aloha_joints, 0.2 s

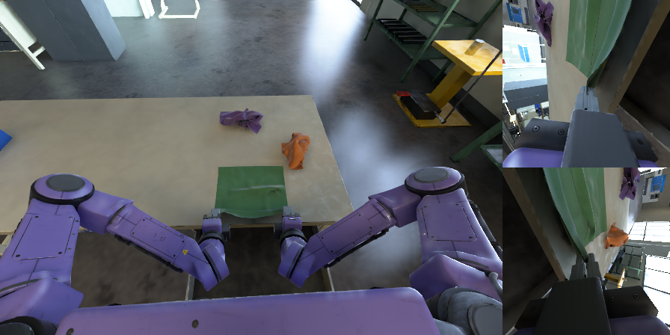R joints 76 39 54 142 -133 -132 76, 364 -134 881, 82 -11 -56, 56 -1 83, 9. L joints 78 31 55 139 -129 -132 77, 371 99 882, 83 6 -56, -56 1 -83, 2. Torso joints 770. Base. Head -3 54. Camera 123 -4 1476, 58 -3 -81, -5 -100 0
[1.357, 0.549, 0.959, 2.422, -2.247, -2.298, 1.351, 0.02, 1.325, 0.682, 0.942, 2.482, -2.320, -2.301, 1.329, 0.10, 0.770, 0.000, 0.000, 0.000, -0.053, 0.949]

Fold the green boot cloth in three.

[1.501, 0.605, 1.097, 2.418, -2.027, -2.054, 1.102, 0.00, 1.482, 0.741, 1.078, 2.485, -2.079, -2.061, 1.094, 0.00, 0.770, 0.000, 0.000, 0.000, -0.054, 0.949]
